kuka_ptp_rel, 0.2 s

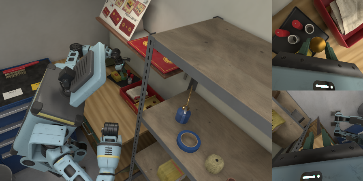R joints 105 51 -61 137 -83 109 -10, 352 -210 151, 0 -1 -100, -100 -8 0, 26. L joints 116 94 -86 105 -87 69 -7, 459 527 112, 35 -12 -93, -32 -95 1, 47. Torso joints 370. Base. Camera 354 -795 1182, 12 72 -68, 99 -9 9

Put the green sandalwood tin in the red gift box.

R: PTP_REL {A1 0.02, A2 -0.01, A3 0.01, A4 0.04, A5 0.03, A6 0.01, A7 0.06}
L: PTP_REL {A1 0.87, A2 -5.13, A3 2.59, A4 0.52, A5 -3.01, A6 3.02, A7 9.98}
L: GRIP(42.7)
